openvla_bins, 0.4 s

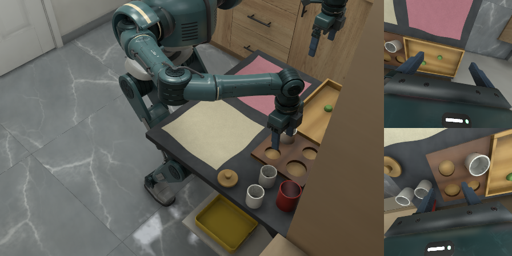R 269 32 1182, 7 72 69, 69 -53 49, 63. L 425 -274 1301, 0 67 74, 68 -54 49, 110. Base. Camera 1001, 0 -67 -74

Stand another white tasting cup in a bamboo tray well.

99 169 93 121 134 122 146 128 128 128 128 128 128 255 128 128 128
